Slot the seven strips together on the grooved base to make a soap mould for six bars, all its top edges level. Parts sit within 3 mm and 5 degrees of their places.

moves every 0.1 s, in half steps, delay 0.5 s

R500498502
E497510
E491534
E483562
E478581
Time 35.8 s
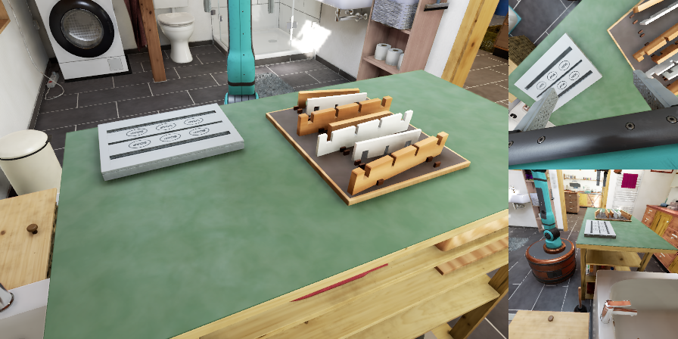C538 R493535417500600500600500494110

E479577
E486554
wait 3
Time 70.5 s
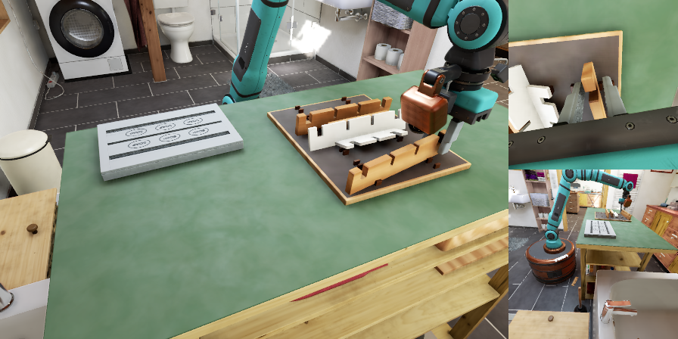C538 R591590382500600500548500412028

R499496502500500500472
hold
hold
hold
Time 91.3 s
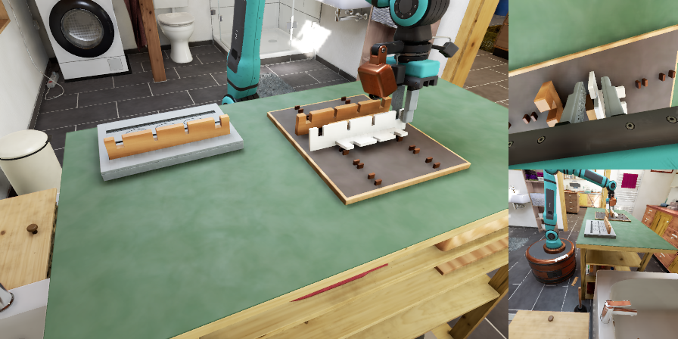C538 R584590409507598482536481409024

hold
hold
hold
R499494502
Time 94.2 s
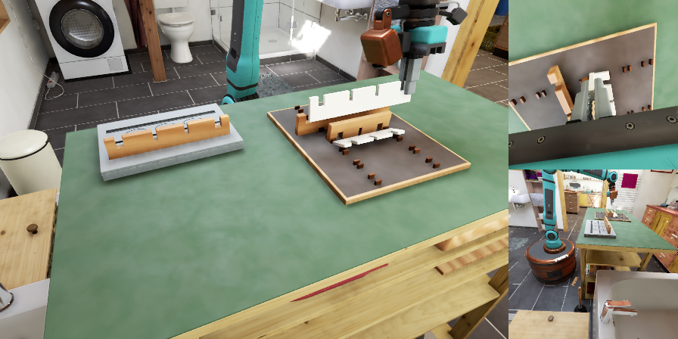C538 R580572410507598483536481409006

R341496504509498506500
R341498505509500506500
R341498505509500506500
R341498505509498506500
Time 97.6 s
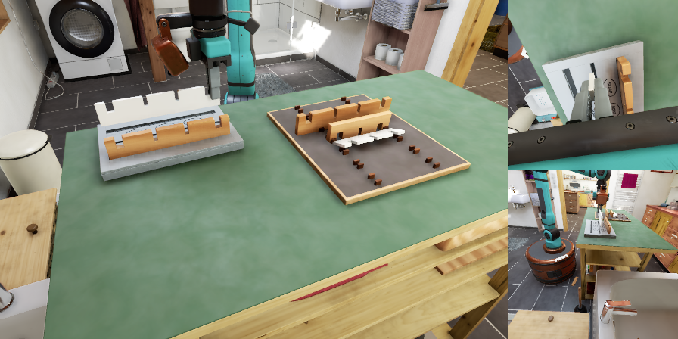C538 R479578411498600502539503408006

R502510501499500502500
R504506500
R504504500497500501500
R506504502496500498500
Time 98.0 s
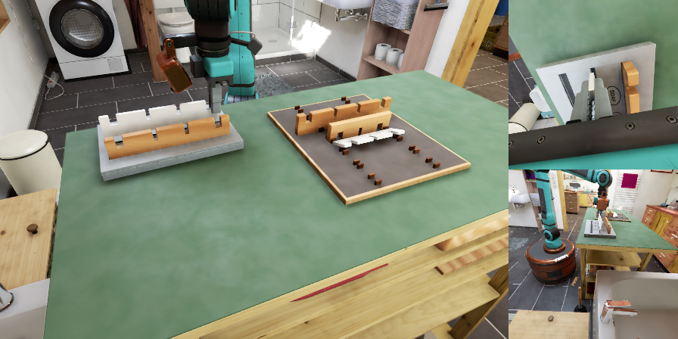C538 R478586412495600506539508408006

R505504504493500495500
R503504503492500494500
R501502503492500492500
R501502503492500492500
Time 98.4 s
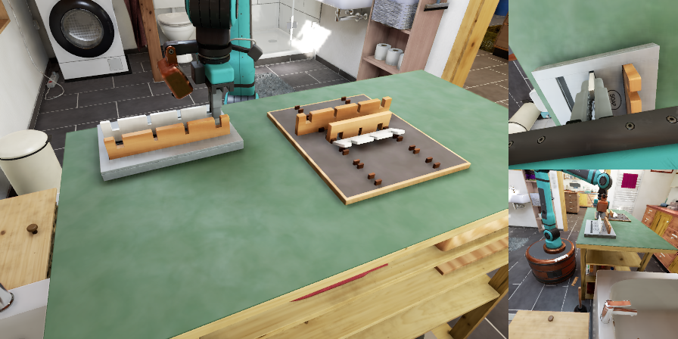C538 R479588411494600506539508408006

R498502504492500492500
hold
hold
hold
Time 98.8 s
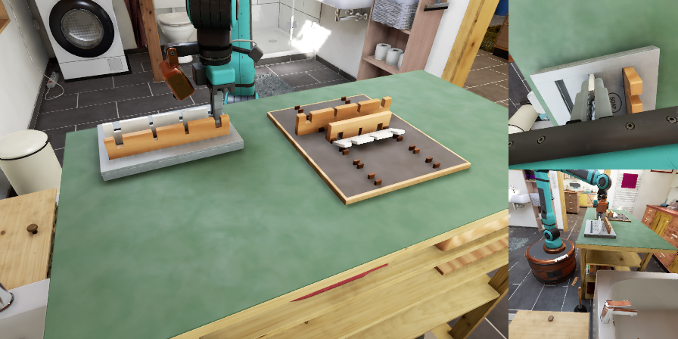C538 R479589412496600503539505408006

hold
R501498503
hold
hold
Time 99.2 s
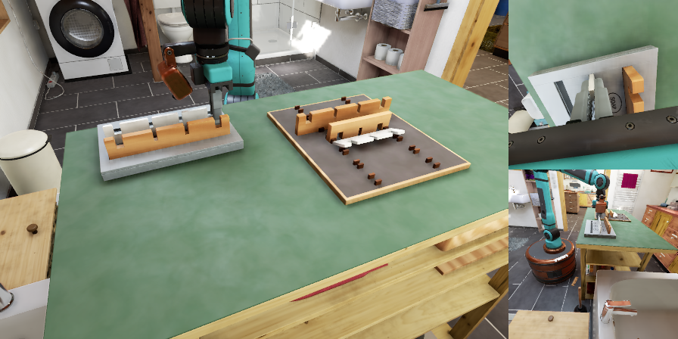C538 R479589412500600500539500408006

hold
R499498502500500500516
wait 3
R501494503
R501484503
R501468503
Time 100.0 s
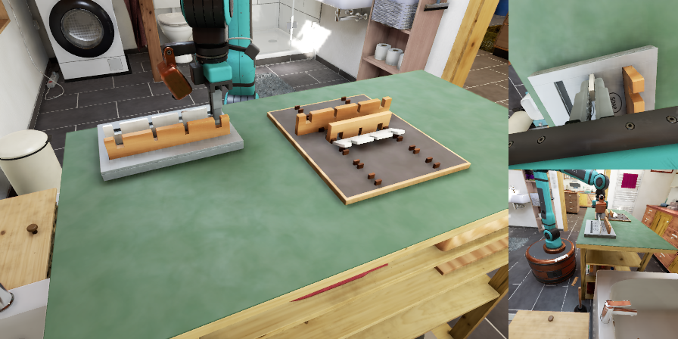C538 R479589412500600500539500408022

R501444503
R506430502
R517430501
R538444503501500498506
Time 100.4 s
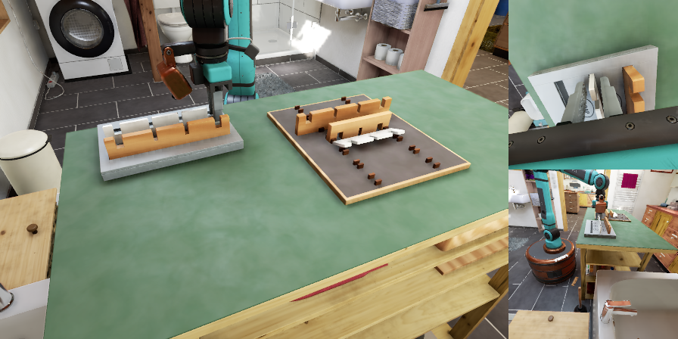C538 R479589412500600500539500408022

R570460503
R602472506
R628480506500502500500
R644486508
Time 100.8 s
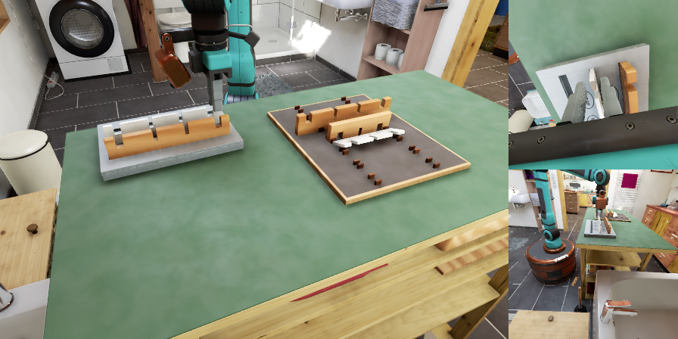C538 R480580412500600500539500408022

R653492508
R657494508
R657496508500502500500
R657498508
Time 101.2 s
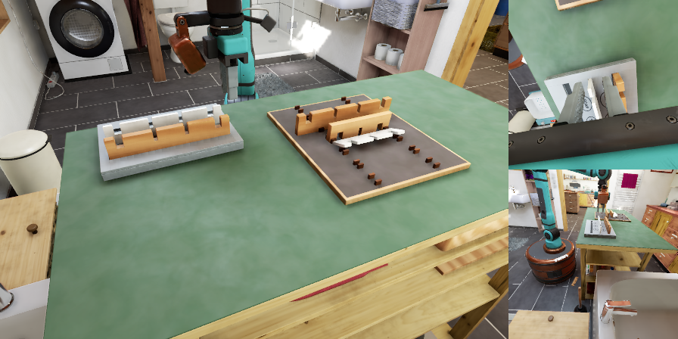C538 R492575412500600500539500408028

R656500510
R654502508501502498500
R645504509
R631506507
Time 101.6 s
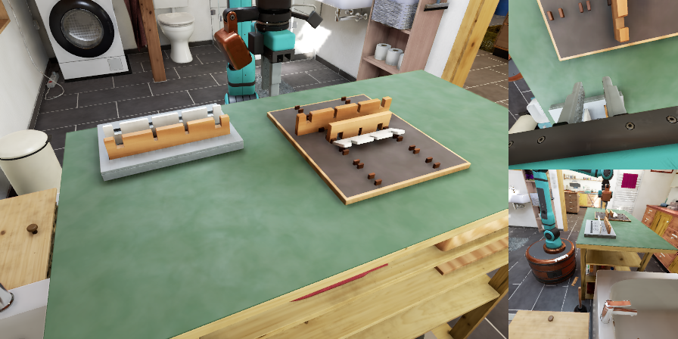C538 R515574413500600500538500407028

R605506507
R578508505
R545510505
R523508502
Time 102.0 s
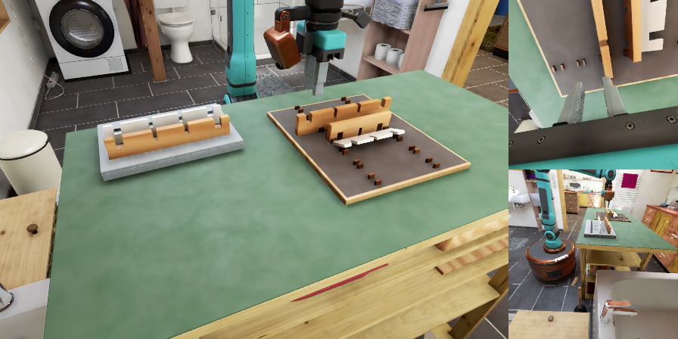C538 R538575414499600500537500407028

R507506503
hold
hold
hold
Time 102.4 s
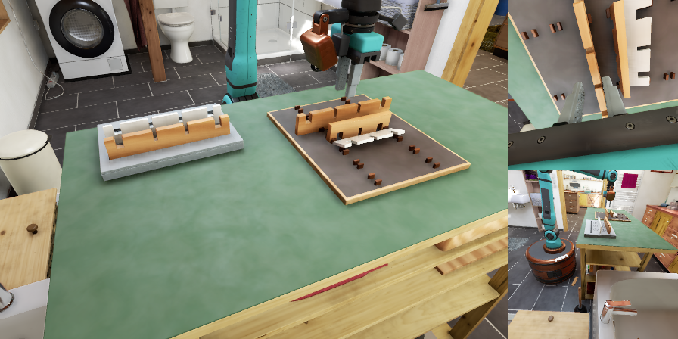C538 R552576415499600500536500407028

hold
hold
hold
hold
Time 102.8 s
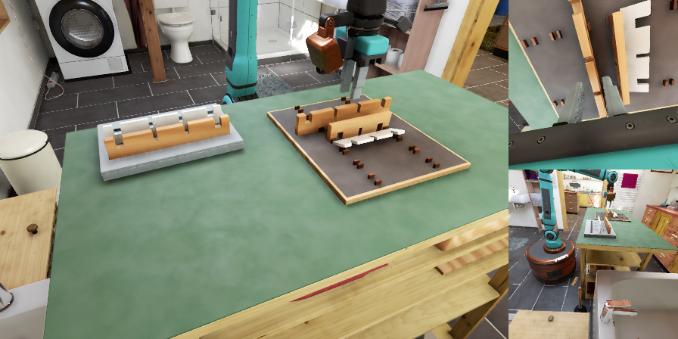C538 R553577415500600500537500407028

hold
R497504503
R497514503
R497530503
R497542501
R497548501
R497544501
R497536501
R497524501
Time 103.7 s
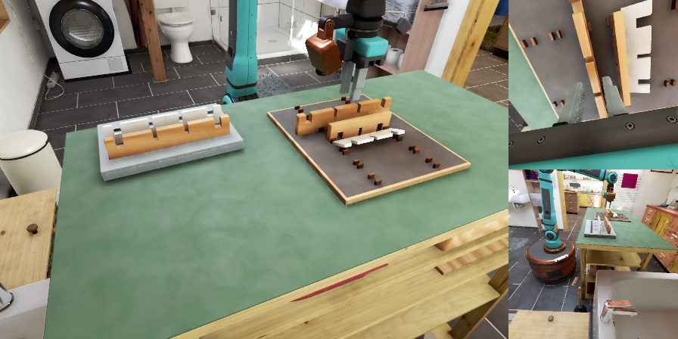C538 R553579415500600500537500407028

hold
hold
hold
R499498502500500500472
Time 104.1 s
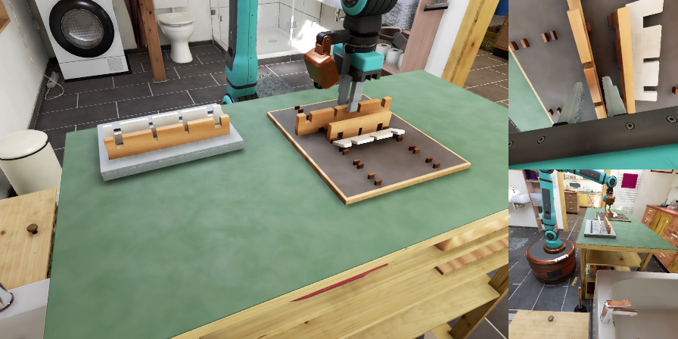C538 R553586415500600500537500407028

hold
hold
hold
hold
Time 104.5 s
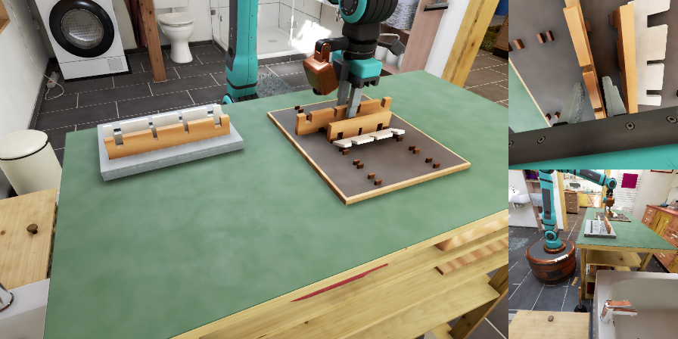C538 R553588415500600500537500407028

hold
R499490504
R499484504
R499476504
R497474501
R497478501
hold
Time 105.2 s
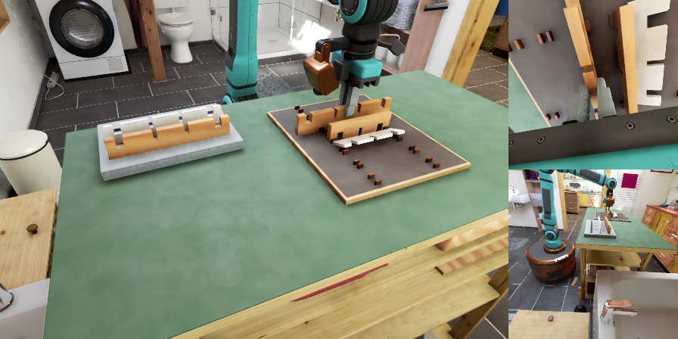C538 R553588414500600500537500407012

hold
hold
hold
R499484502
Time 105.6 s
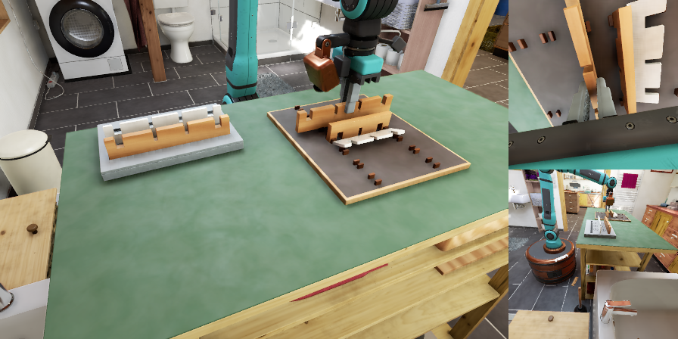C538 R553586415500600500536500407012

R497470503
R486446503
R467430502
R435424500
R403426501
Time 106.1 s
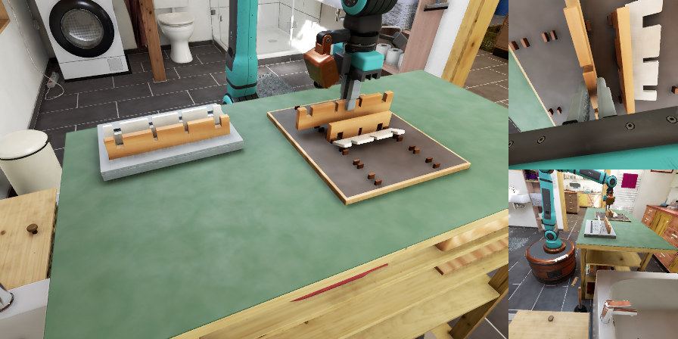C538 R553584415500600500537500407012

R375440500
R360454501
R352470500
R347480500
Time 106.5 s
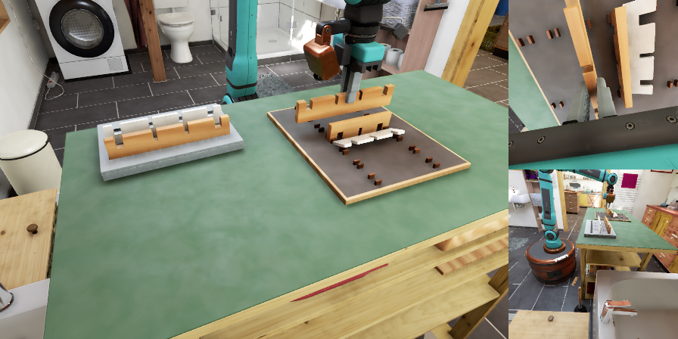C538 R551577415500600500537500407012

R345488501
R343492500499498502500
R345496501
R345496501
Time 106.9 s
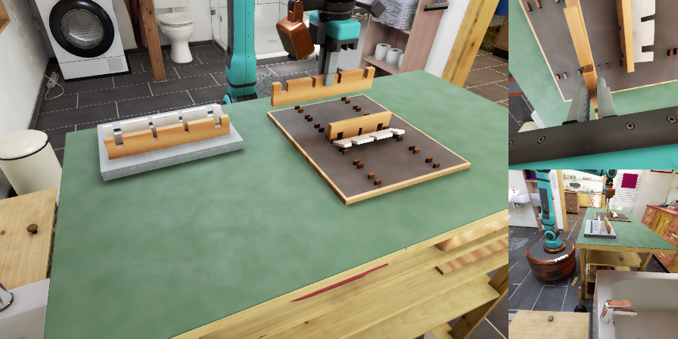C538 R533569414501600500537500407012

R345498500
R345498500499498502500
R345500500
R345500500
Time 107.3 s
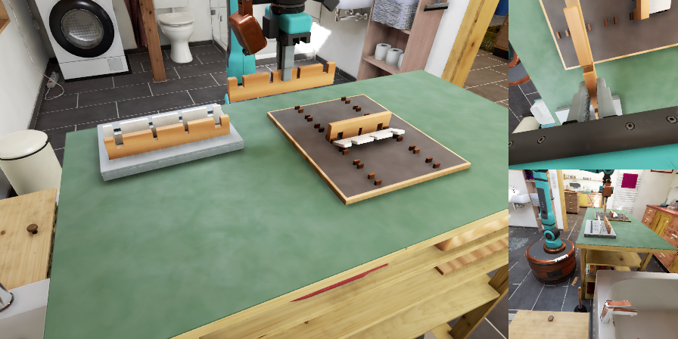C538 R510567414501600500537500407012

R345502499
R347504500
R356508499500498500500
R370512500
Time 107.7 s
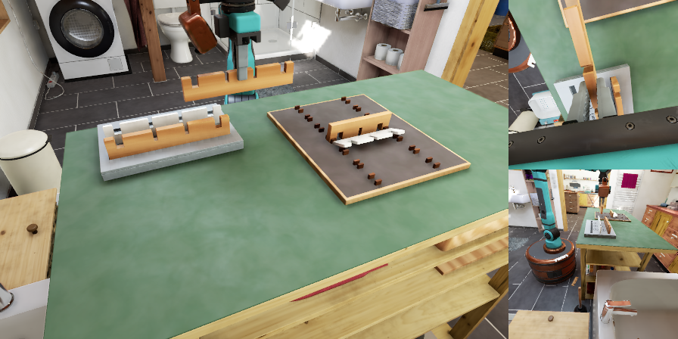C538 R487567414501600500538500407012

R400516502
R430522501499500502500
R461522501
R480520500
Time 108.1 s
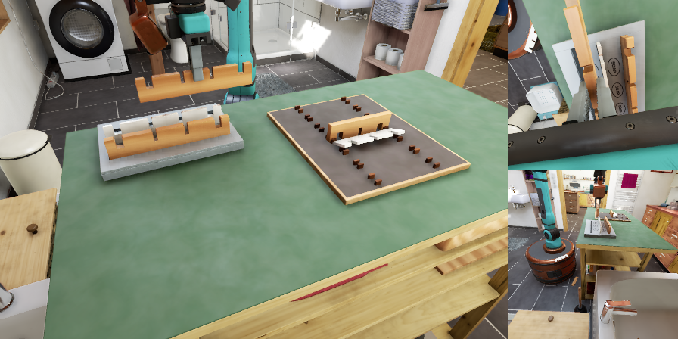C538 R464567413501600500538500408012

hold
hold
hold
hold
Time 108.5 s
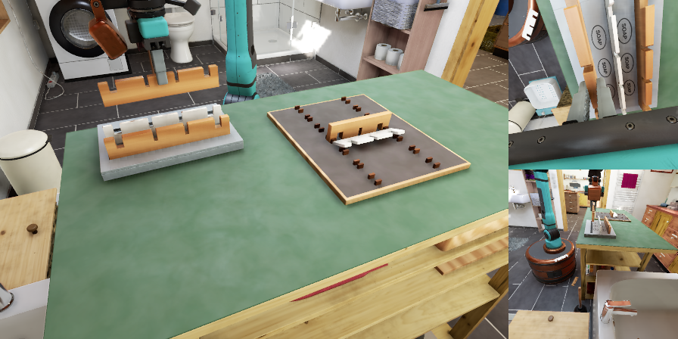C538 R449570413501600500539499408012

hold
hold
R504498502
hold
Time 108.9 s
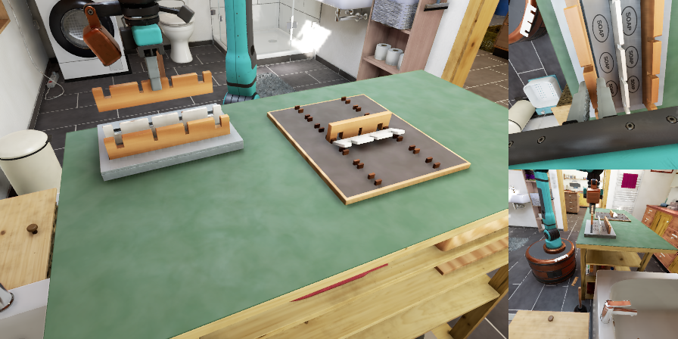C538 R447572413500600500539500408012

hold
R503506499501500503500
R503516497505500504500
R502534496508500508500
R501548498511500511500
R500550500511500511500
R501542503
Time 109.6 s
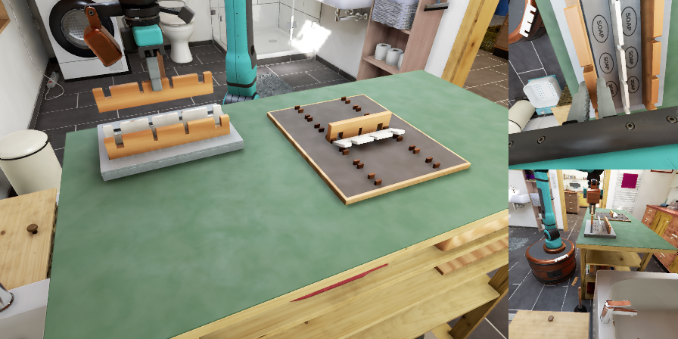C538 R448572413500600500539500408012

R499532502505500504500
R501522503
R502516501502500501500
R503510499
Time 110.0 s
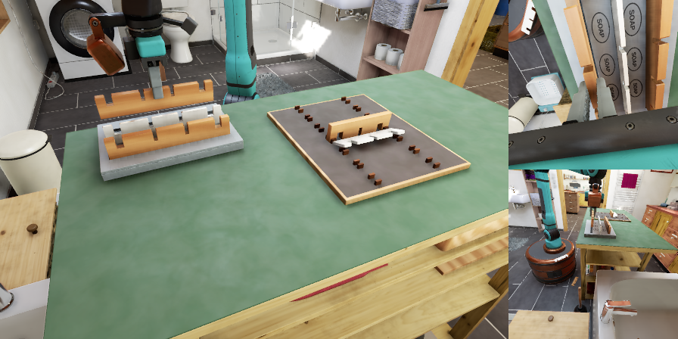C538 R448579412496600504538506408012

R504506500
R504504500498500499500
R506504502494500498500
R505504504493500497500
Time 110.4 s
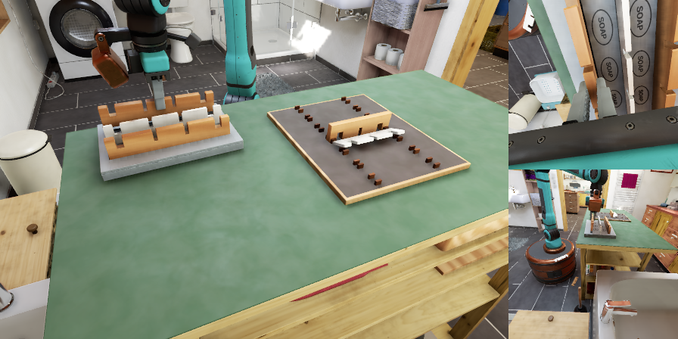C538 R448583412494600506538508408012

R505506504492500494500
R503506503492500492500
R500508504492500492500
R498508504493500491500
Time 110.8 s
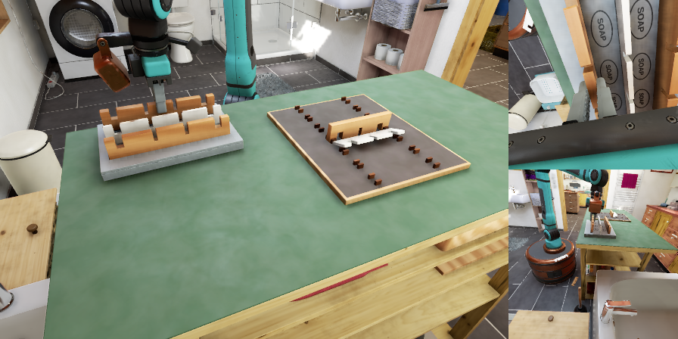C538 R448585412494600507539508408012

R498506504494500493500
R501502503
hold
hold
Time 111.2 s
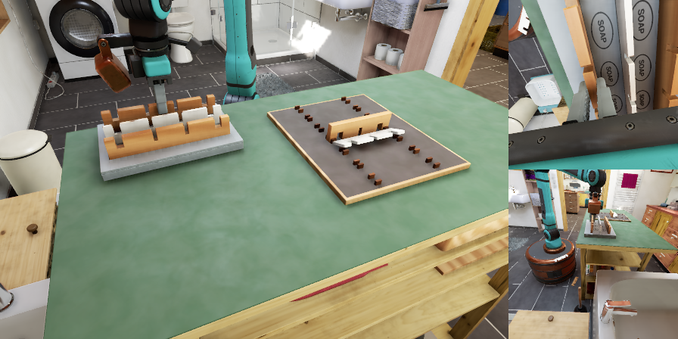C538 R448586413497600503539504408012

R501498503
hold
hold
hold
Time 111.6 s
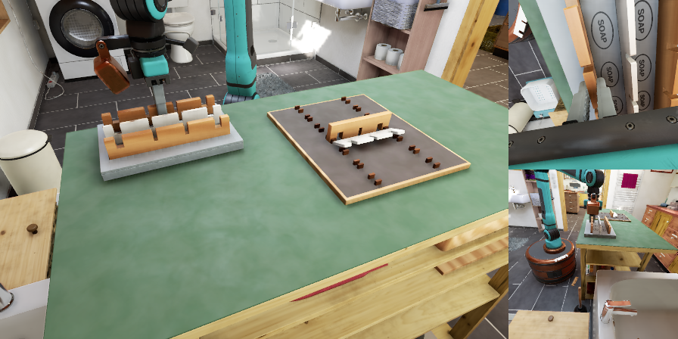C538 R448586413500600500539500408012

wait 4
R502496501500500500516
R502498501
hold
hold
hold
R501490503
R501478503
R502460501
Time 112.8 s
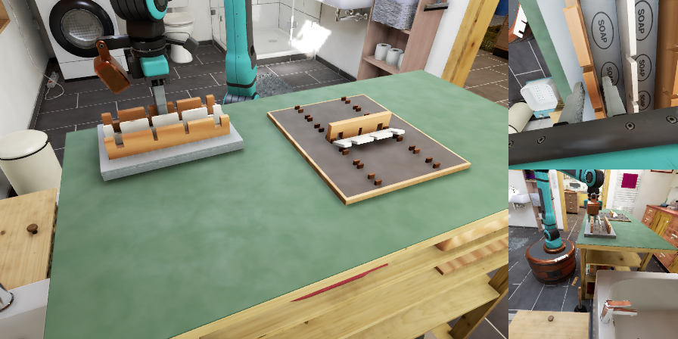C538 R448586413500600500539500408028

R504442502
R518440499
R542448498
R577462493
R609474489
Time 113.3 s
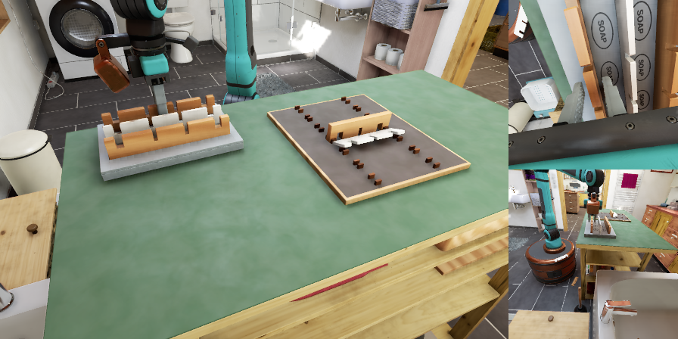C538 R448584413500600500539500408028

R634482487
R650488485
R656492485499502497500
R660494485
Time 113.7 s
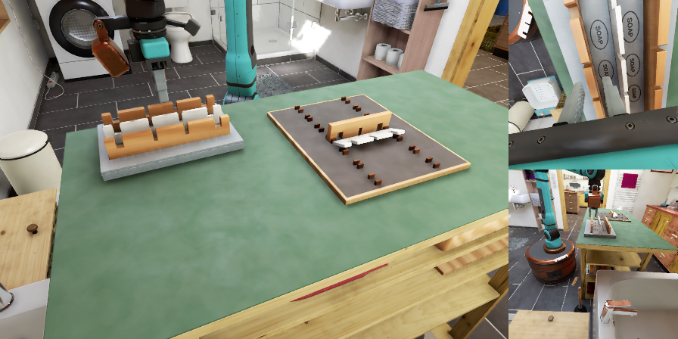C538 R453576412500600500539500408028

R661496483
R663498483500502500500
R663498483
R662498484
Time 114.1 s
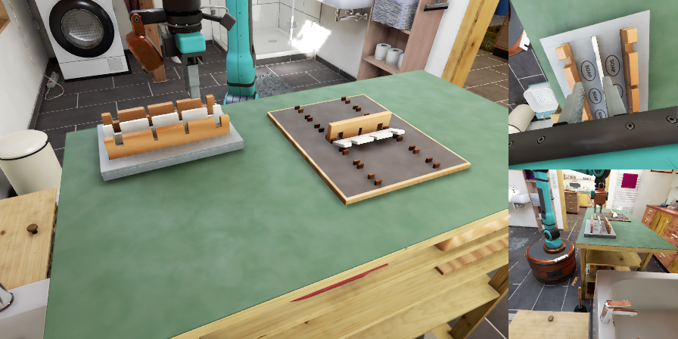C538 R473574410499600500539500408028

R661498486
R661498485499502497500
R662500484
R662504483
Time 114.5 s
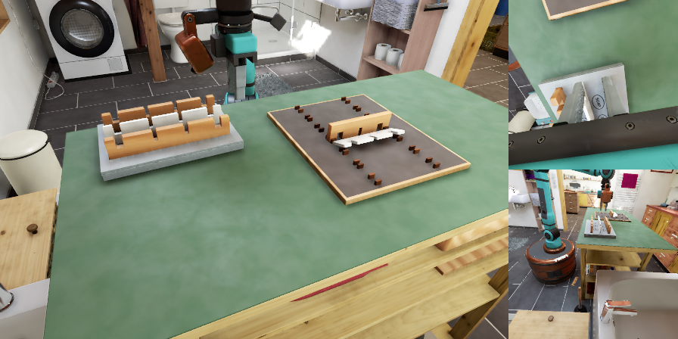C538 R497574407499600500538500407028

R657506483
R648508485
R627512488
R601514490
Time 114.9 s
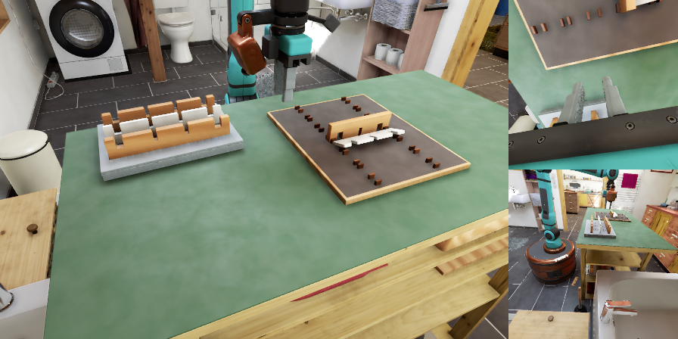C538 R521574405499600500537500407028

R567516494
R538516496
hold
R506506500
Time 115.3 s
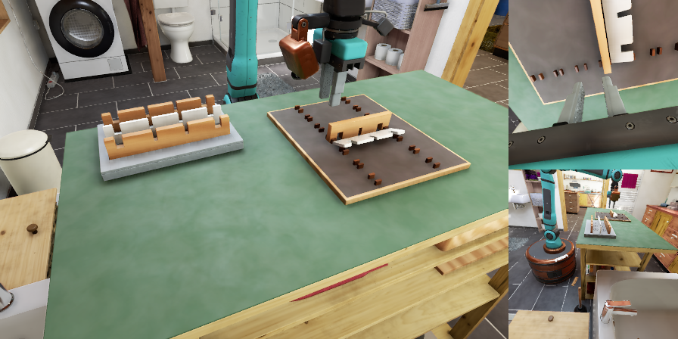C538 R544575402499600500537500407028

R501502503
hold
hold
hold
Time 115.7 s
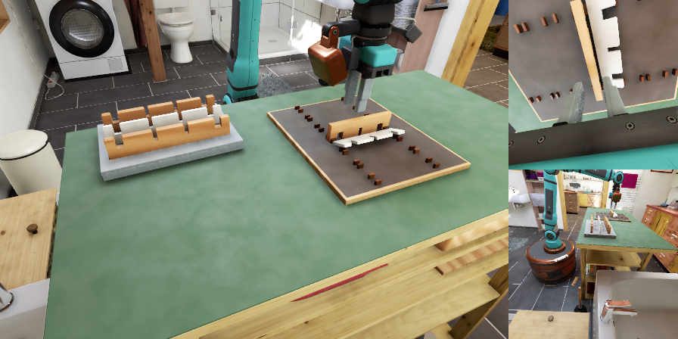C538 R553578401500600500537500407028

hold
hold
R497496501
R495496502
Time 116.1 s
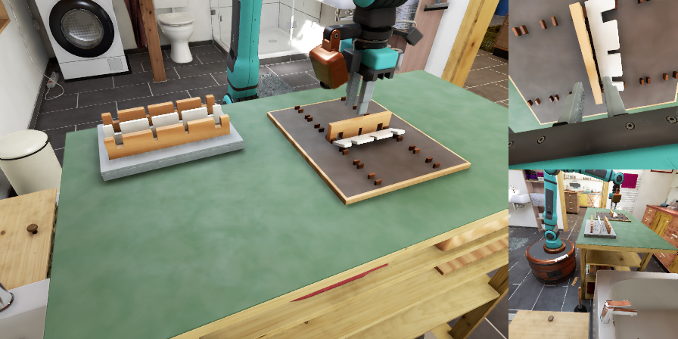C538 R553579401500600500537500407028

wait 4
R499504502
R499514502500502500500
R499530502
R497542501
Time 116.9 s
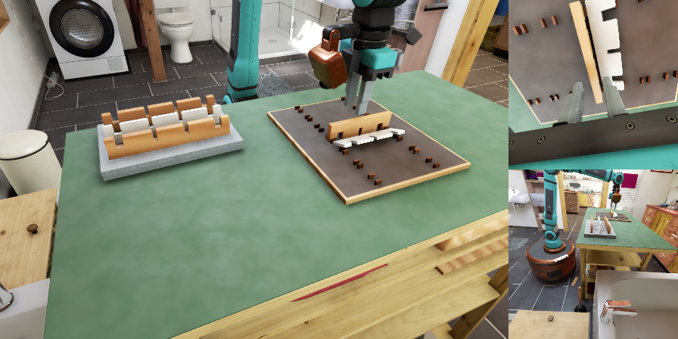C538 R553579401500600500537500407028

R497546501
R497546501
R499534502
R499524504
hold
